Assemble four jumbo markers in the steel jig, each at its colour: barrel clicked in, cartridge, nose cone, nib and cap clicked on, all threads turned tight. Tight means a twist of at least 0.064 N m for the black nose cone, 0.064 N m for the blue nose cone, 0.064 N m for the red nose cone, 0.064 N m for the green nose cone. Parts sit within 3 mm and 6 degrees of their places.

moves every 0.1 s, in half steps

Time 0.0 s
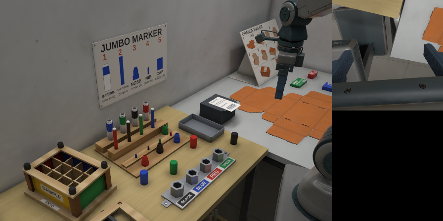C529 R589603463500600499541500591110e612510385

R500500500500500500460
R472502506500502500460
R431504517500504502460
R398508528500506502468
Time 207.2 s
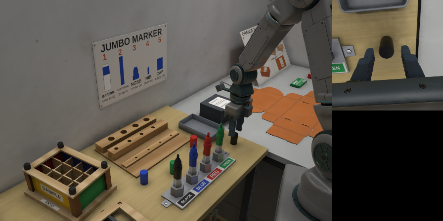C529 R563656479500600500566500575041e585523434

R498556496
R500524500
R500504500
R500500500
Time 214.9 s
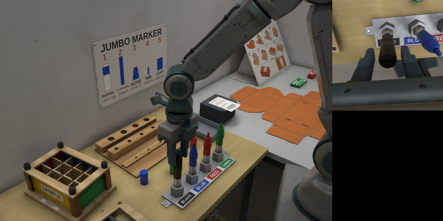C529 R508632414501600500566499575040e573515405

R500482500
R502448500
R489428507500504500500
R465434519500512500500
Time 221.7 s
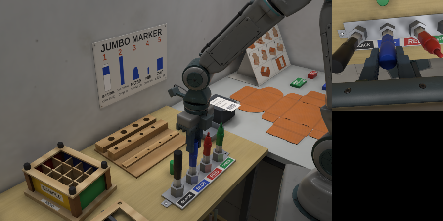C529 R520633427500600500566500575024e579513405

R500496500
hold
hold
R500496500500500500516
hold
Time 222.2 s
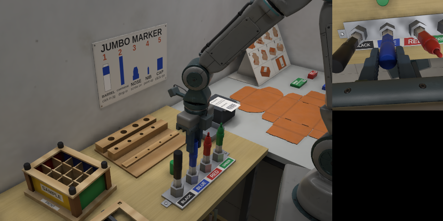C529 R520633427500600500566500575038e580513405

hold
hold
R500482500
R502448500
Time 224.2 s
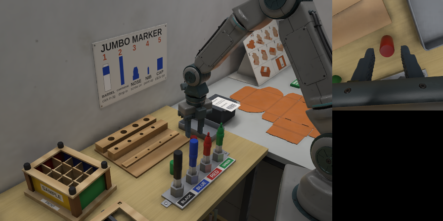C529 R525652474501600499588500548040e569529435

hold
hold
R500532498
R500560496
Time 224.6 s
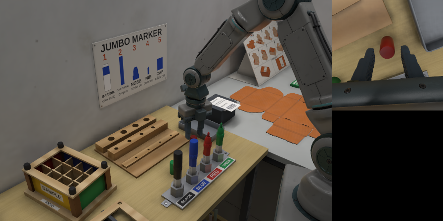C529 R525654474501600500588500548040e568529436

R500556496
R500524500
R502504500502500502500
hold
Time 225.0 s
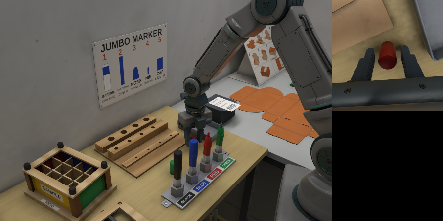C529 R525661474500600500588500548040e565533439

hold
R500500500500500500460
hold
hold
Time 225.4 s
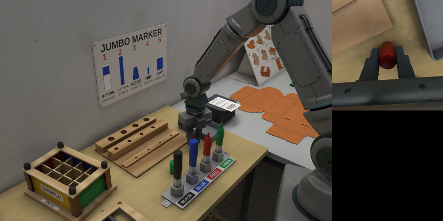C529 R525661474500600500588500548024e566533439

hold
R500494498
R502464494500496500500
R503430488500490500500
R506408473500486500500
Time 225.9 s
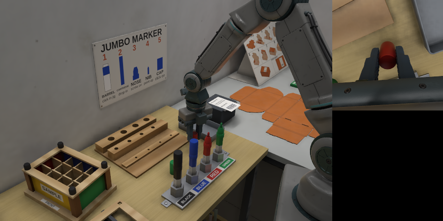C529 R525654473500600500586500550024e569529435

R509406461500482500500
R512410449500482498500
R516414443498482498500
R515420437498482498500
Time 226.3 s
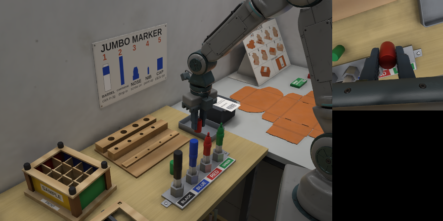C529 R527636463500600500579499561024e578518421

R515424433500482500500
R516432424500482500500
R518442420498482500500
R517470430498484500500
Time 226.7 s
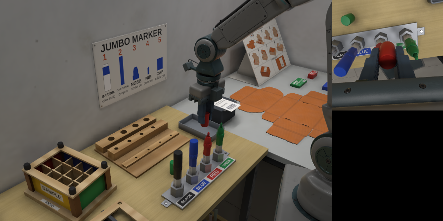C529 R530623450500600501572499569024e587512404

R512498445500486500500
R508510469
R503506490
hold
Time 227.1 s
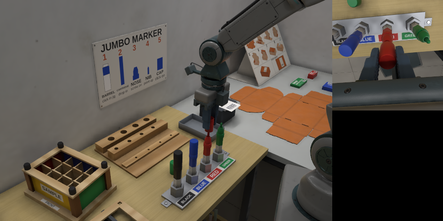C529 R532622441500600501566499575024e590510399

hold
hold
R500514500
R500530498
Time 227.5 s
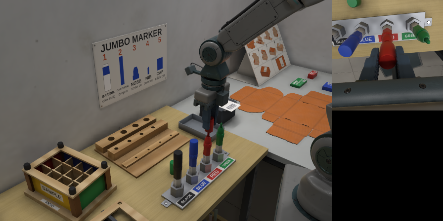C529 R532622441500600501567500575024e589511400

R500538498
R498536500
R500528500
R500520500
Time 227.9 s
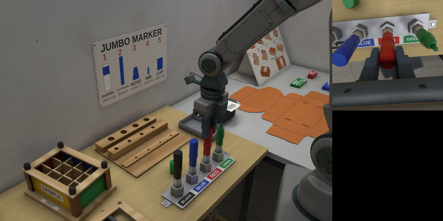C529 R532629441500600500567500575024e586512404

R500510500
hold
hold
hold
R500504500
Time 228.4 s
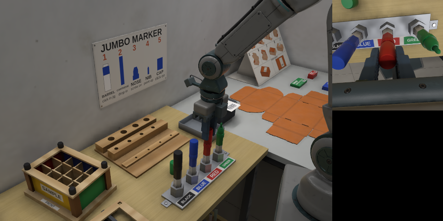C529 R532631440500600500567500575024e585512405

R500512500
R500522500
R500526500
R500524500
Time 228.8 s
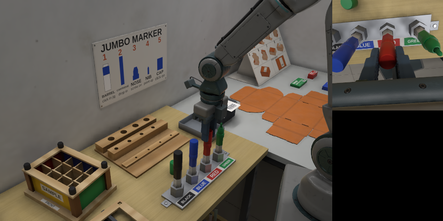C529 R532633441500600501567500575024e584512406

hold
hold
R502510500
R502500498
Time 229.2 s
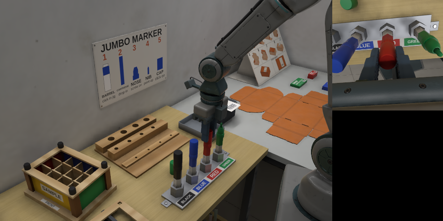C529 R532633441500600501567500575024e585512406

R502496498
hold
hold
R500496500498500500516
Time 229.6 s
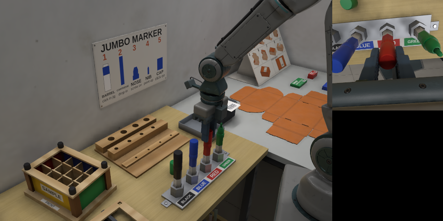C529 R532633441500600501567500575026e585512406

hold
R500498500
R500500500500500498500
R500494500
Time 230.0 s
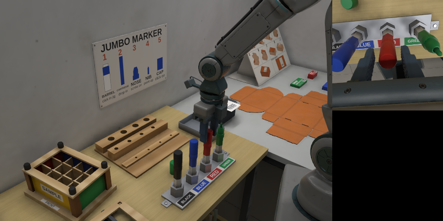C529 R532632441500600500567500575040e585512406

R500464500
R498436500500506500500
R484436497502536502500
R468462497502570502500
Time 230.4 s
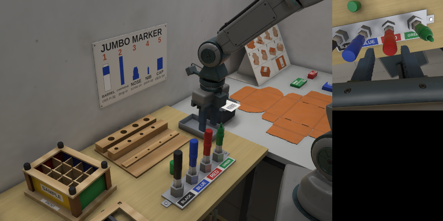C529 R530622440499600501578500563040e589511400

R454488498502594502500
R448506498502604502500
R448516498504608502500e464510533
R450522498504608500500
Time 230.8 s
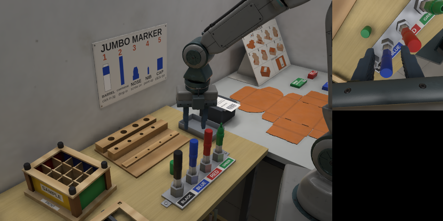C529 R520623440501600504600499496040e583512404

R452526498504608500500
R456530495504608500500
R460536497504610500500
R464538497504610498500
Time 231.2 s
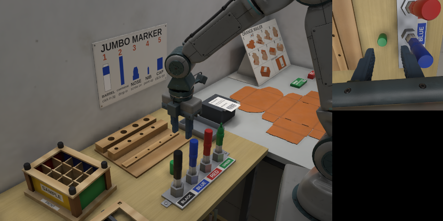C529 R512628439505600504576499435040e573516409

R470544496502608498500
R476548496502608498500
R484552497502608496500e449528514
R490552497500602496500e450526508
